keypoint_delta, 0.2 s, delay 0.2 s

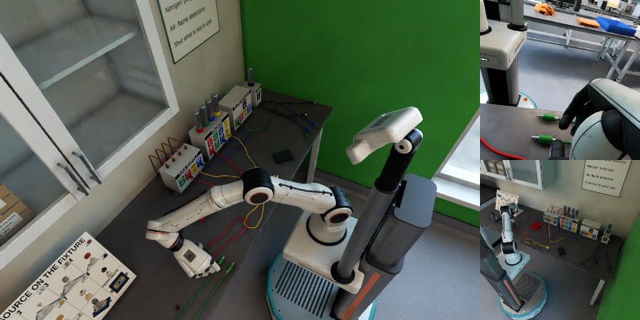R -196 1163 500, 28 93 25, 66 1 -75, 9, tips 25 45 154, 25 89 157, 9 62 105, -14 57 93, -30 55 84. Base. Camera 2049, -5 73 68, 100 7 0

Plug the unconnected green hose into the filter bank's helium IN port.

R501511499502501497496501504t499499500i500499500m500500501r500500500l501500500 B500500500
